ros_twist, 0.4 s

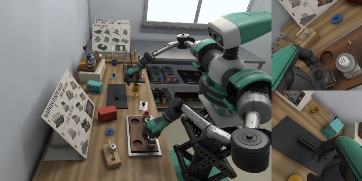R 479 -318 110, 0 0 -100, 100 -1 0, 30, tips 15 24 124, 24 69 126, 6 69 125, -10 40 66, -22 39 59. L 408 156 82, -1 1 -100, -100 -7 1, 31, tips 16 -24 125, 24 -71 125, 6 -70 125, -10 -40 59, -21 -40 54. Base. Camera 587 791 751, -11 -84 -53, -99 8 7

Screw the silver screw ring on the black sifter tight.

right_twist: {linear: {x: 0.000, y: 0.000, z: 0.000}, angular: {x: 0.00, y: 0.00, z: 0.00}}
right_gripper: {position: 0.030}
right_thumb: {thumb_x: 0.000, thumb_y: 0.000, thumb_z: 0.000}
right_index: {index_x: 0.000, index_y: 0.000, index_z: 0.000}
right_middle: {middle_x: 0.000, middle_y: 0.000, middle_z: 0.000}
right_ring: {ring_x: 0.000, ring_y: 0.000, ring_z: 0.000}
right_little: {little_x: 0.000, little_y: 0.000, little_z: 0.000}
left_twist: {linear: {x: -0.003, y: 0.001, z: -0.001}, angular: {x: 0.00, y: 0.00, z: -1.71}}
left_gripper: {position: 0.017}
left_thumb: {thumb_x: 0.000, thumb_y: 0.000, thumb_z: 0.000}
left_index: {index_x: 0.000, index_y: 0.000, index_z: 0.000}
left_middle: {middle_x: 0.000, middle_y: 0.000, middle_z: 0.000}
left_ring: {ring_x: -0.001, ring_y: -0.003, ring_z: -0.006}
left_little: {little_x: -0.001, little_y: -0.002, little_z: -0.003}
cmd_vel: {linear: {x: 0.000, y: 0.000}, angular: {z: 0.000}}
